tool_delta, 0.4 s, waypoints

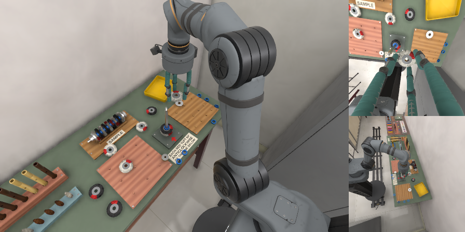R 18 502 484, 0 100 1, -18 -1 98, 52. Base. Camera 726, 2 80 60, 100 -2 0

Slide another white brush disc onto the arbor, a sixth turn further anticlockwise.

R544461492500500516494 B500501500
